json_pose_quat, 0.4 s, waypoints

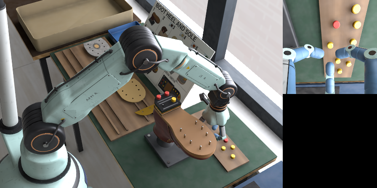R 533 -137 860, 0 0 -100, 84 -54 0, 25, tips 0 -21 133, 18 10 132, -18 10 133. Base. Camera -129 -738 1947, 35 60 -72, 86 -50 1
{"arm": {"position": [0.533, -0.137, 0.860], "rotation": [0.001, -0.878, -0.479, 0.000], "gripper": 0.025, "thumb": [0.000, -0.021, 0.133], "index": [0.018, 0.010, 0.132], "middle": [-0.018, 0.010, 0.133]}, "base": [0.000, 0.000, 0.000]}

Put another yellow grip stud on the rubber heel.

{"arm": {"position": [0.534, -0.137, 0.804], "rotation": [0.000, -0.880, -0.476, -0.001], "index": [0.018, 0.010, 0.133]}}
